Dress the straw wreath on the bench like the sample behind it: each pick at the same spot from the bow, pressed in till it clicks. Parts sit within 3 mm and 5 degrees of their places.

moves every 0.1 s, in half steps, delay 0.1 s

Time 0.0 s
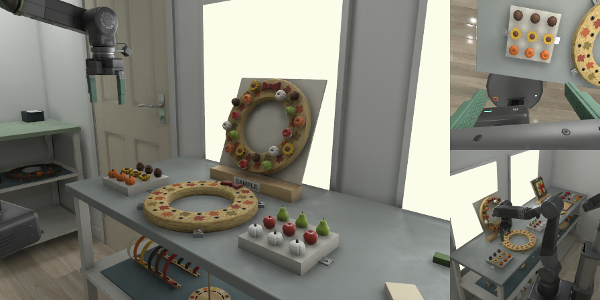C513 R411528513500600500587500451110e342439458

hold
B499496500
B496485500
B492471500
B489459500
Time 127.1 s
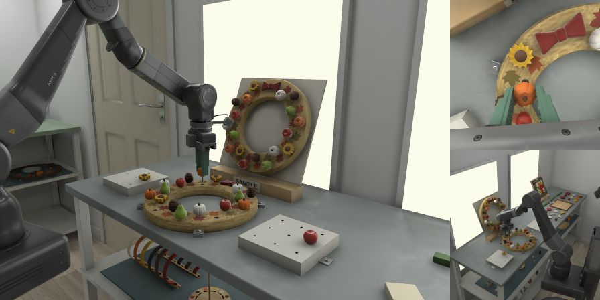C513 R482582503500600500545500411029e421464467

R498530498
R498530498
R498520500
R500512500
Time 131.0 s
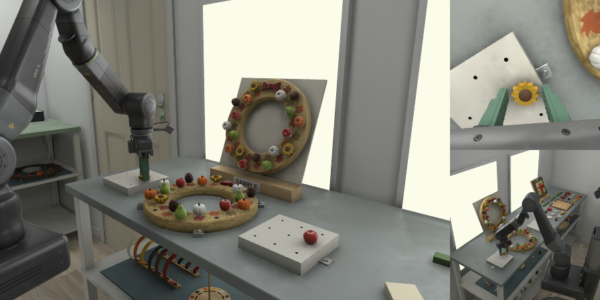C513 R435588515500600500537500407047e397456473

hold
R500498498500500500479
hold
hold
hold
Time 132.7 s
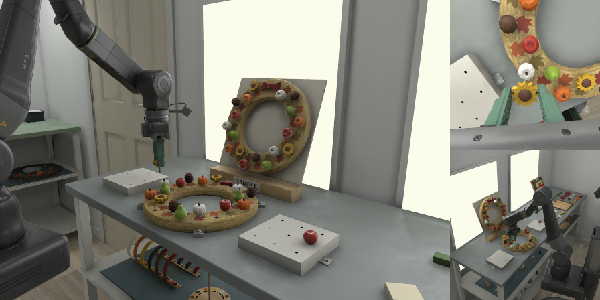C513 R453571493500600500537500407036e399448454

R565500420
R565500420
R565500418
R567498418
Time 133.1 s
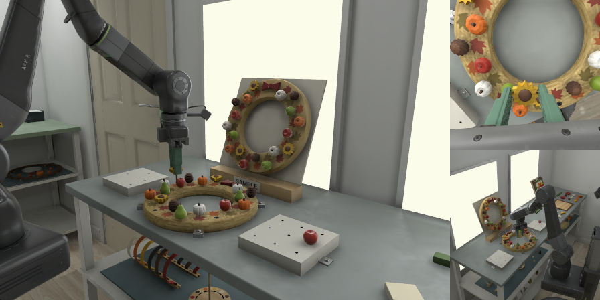C513 R468571475500600500537500407036e407449448

R565498420
R565500420
R565502420
R562508424
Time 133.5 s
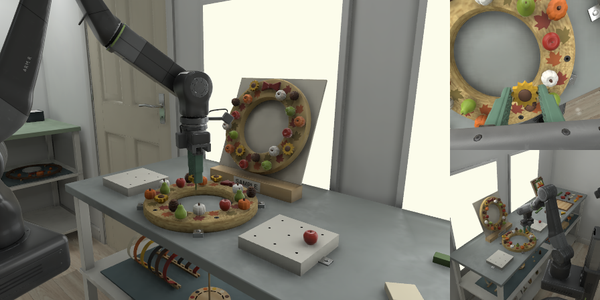C513 R483572457500600500537500407036e416451442

R552520433
R532532457
R514536481
R501522494
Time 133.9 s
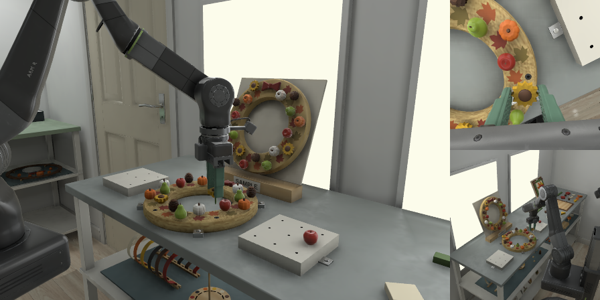C513 R494576443500600500537500407036e426455437

R498506498
hold
hold
R498510500
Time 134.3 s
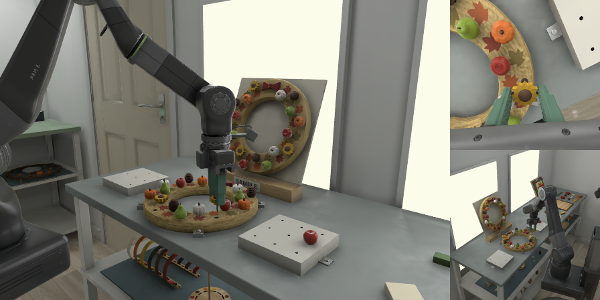C513 R495579443500600500537500407036e428456438

R496522500
R496530500
R498530500
R498530500
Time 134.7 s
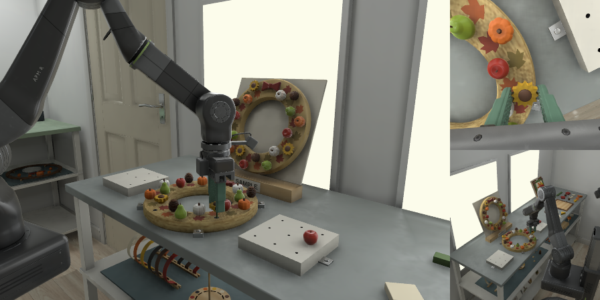C513 R494584443500600500537500407036e430458439

R498528500
R498520500
hold
R500506500
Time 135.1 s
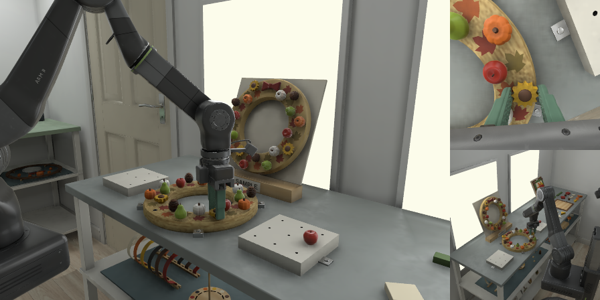C513 R494588443501600500537500407036e433460440

R498498500
R498496500
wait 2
R500496500500500500511
hold
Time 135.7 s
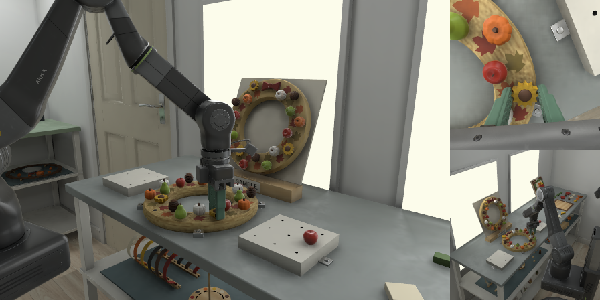C513 R494588443501600499537499407036e432460439

hold
hold
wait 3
R498496500
R496486500
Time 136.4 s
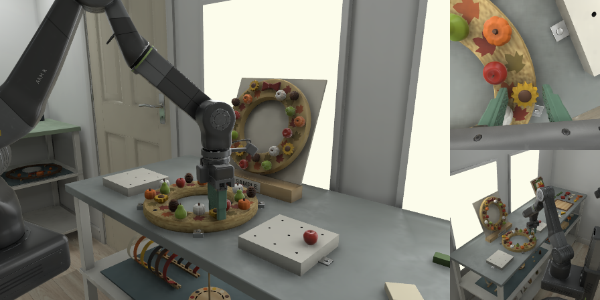C513 R495588443501600499537499407047e432460439

R496464500
R511456491500496500493
R536468475500488500500
R559486461500484502500
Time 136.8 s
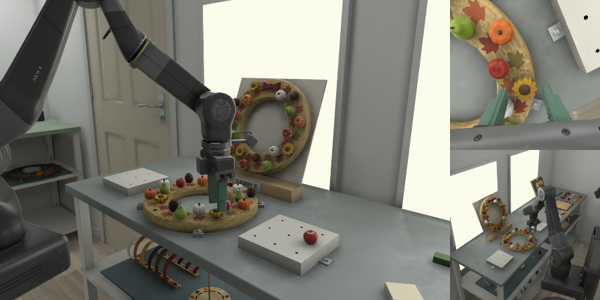C513 R496582442501600500538499408047e430458438

R576496451500482500500
R586498446500482500500
R585498444500482500500
R585498444500482498500
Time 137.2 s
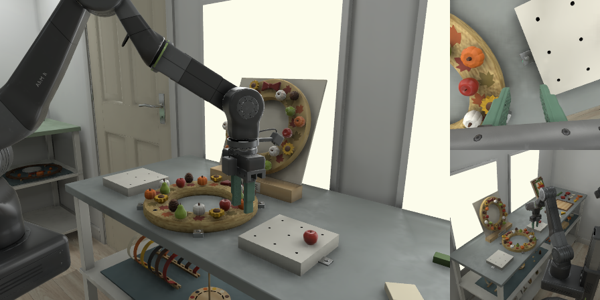C513 R512580432500600500550500413040e439464433

R587498442500482498500
R585500444500482500500
R582500449500482500500
R568502456500486498500
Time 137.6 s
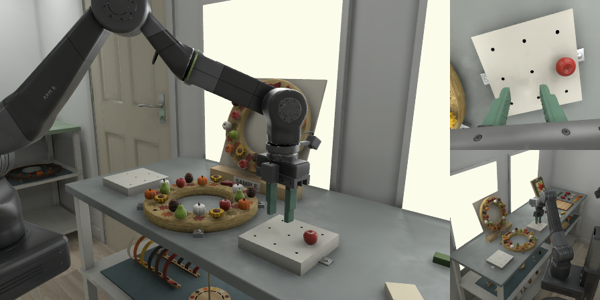C513 R531580419499600500562501421040e451475427

R549506466
R528506479
R511502491
hold
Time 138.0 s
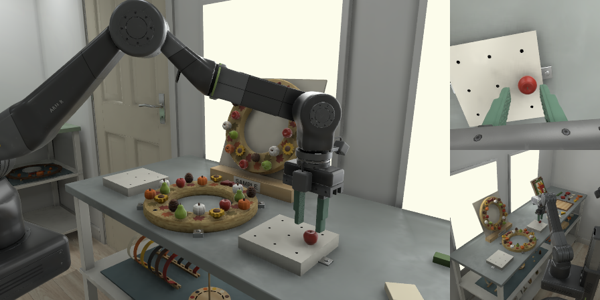C513 R543581412500600500566500425040e459484424

hold
hold
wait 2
R496496502
hold
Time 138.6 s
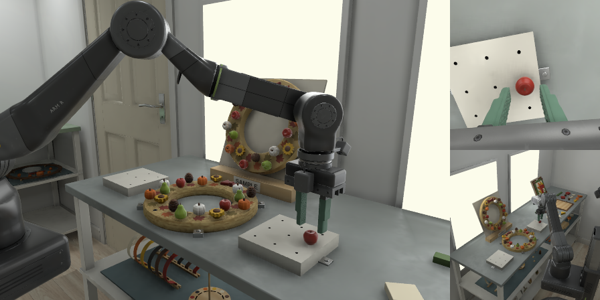C513 R543581412500600500566500425040e459485424

hold
hold
R498512498
R498524496
R498530498
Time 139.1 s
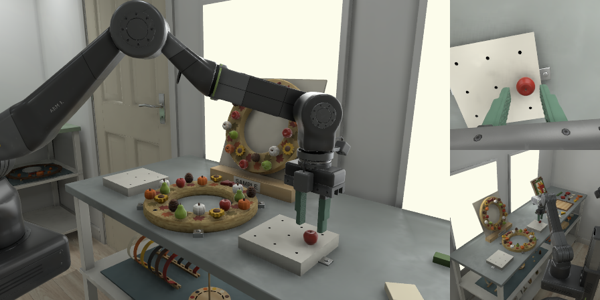C513 R543582412500600500566500425040e459485424

R498528500
R498520500
R498510498
hold
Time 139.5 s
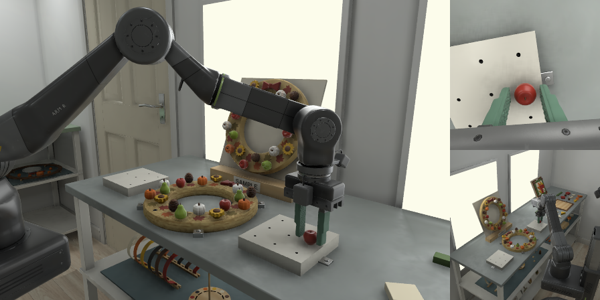C513 R543588412500600500566500425040e461487424

R498500500
R498498500500500500477
hold
hold
hold
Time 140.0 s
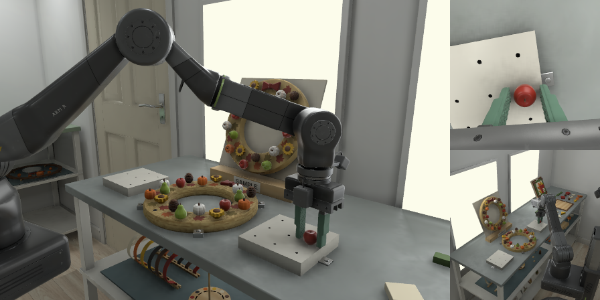C513 R543589412500600500566500425039e461488424

R498498500
hold
R498494500500500500490
R498474500
R496450500
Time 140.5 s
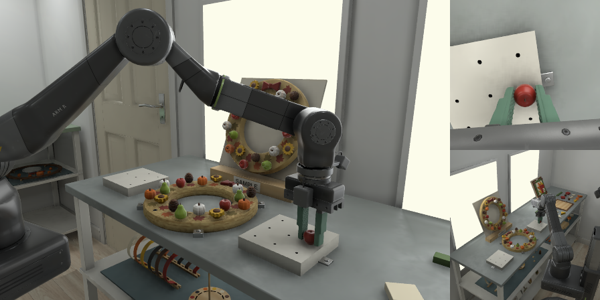C513 R543589412500600500566500425028e461488424

R488432503
R477428510
R448444525
R419466537
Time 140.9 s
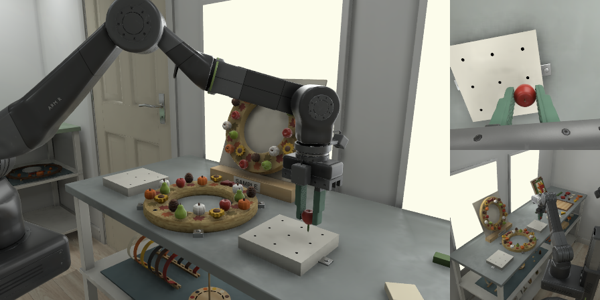C513 R541576413500600500566500425028e456481424

R402484545
R398494547
R400498547
R400498547
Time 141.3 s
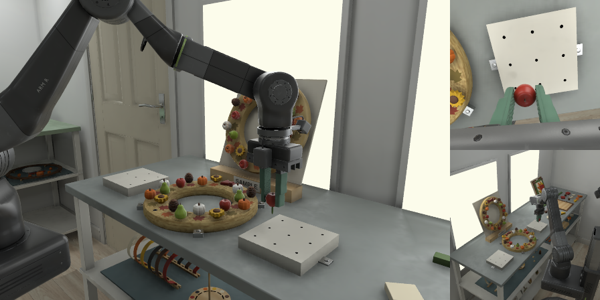C513 R522572422500600500566500425028e442466428

R400498547
R400498547
R400498545
R400498545
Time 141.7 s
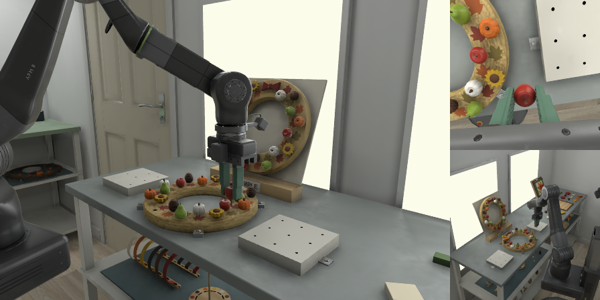C513 R500572433500600500566500425028e427455432

R400498547
R400498547
R400498547
R402500547
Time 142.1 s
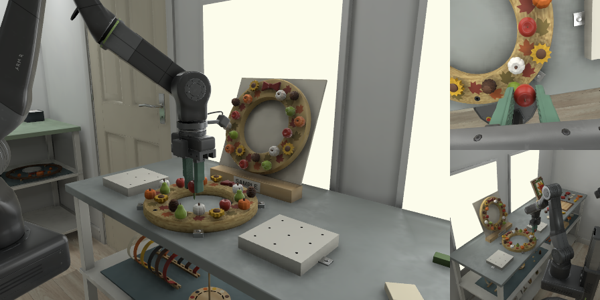C513 R478571443500600500566500425028e413448435

R406510545
R415520540
R444532525
R473538512
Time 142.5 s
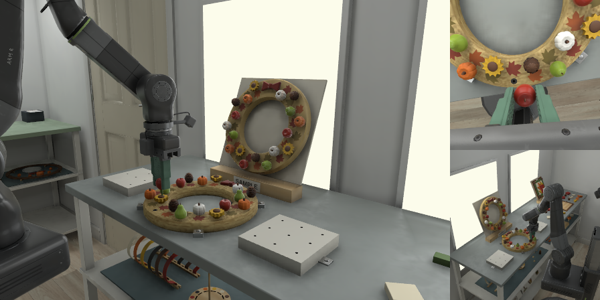C513 R458574453500600500566499425028e401444437

R492526505
hold
hold
R498498498
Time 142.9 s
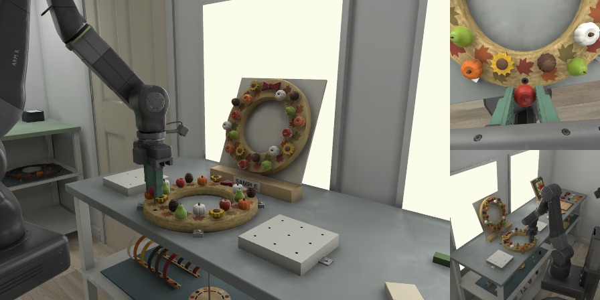C513 R455579454500600500566500425028e403445440

hold
hold
R498512500
R498524500
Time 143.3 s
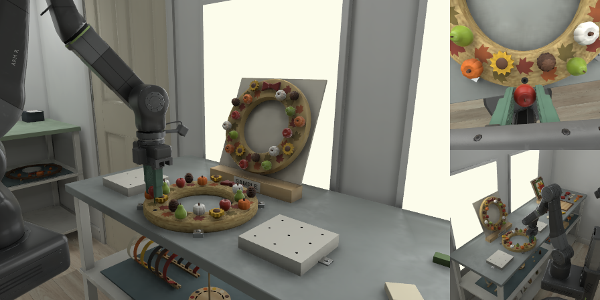C513 R455579454500600500566500425028e403445440

R498532500
R498532500
R498532500
R498528500
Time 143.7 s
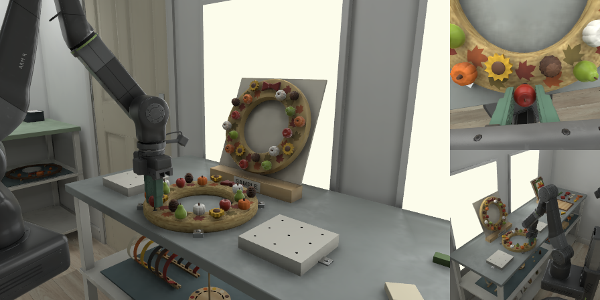C513 R455587454500600500566500425028e408448443

R498520500
R498514500
R498504500
R498496500
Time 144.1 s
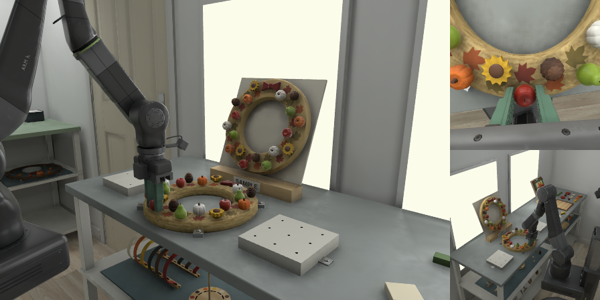C513 R455588454500600500566500425028e411449445

R496494500
hold
hold
R498494500500500500512
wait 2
